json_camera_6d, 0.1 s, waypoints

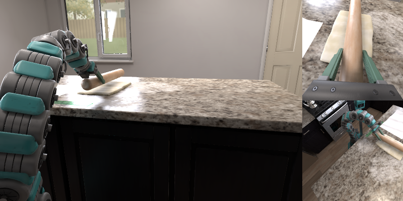R -256 -90 965, 16 40 90, 98 1 -18, 52. Camera 1150, -1 -96 -27
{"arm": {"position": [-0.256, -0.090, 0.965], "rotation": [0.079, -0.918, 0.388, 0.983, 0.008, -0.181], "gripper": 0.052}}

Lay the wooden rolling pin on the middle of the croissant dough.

{"arm": {"position": [-0.262, -0.074, 0.971], "rotation": [0.075, -0.923, 0.378, 0.984, 0.007, -0.179], "gripper": 0.042}}
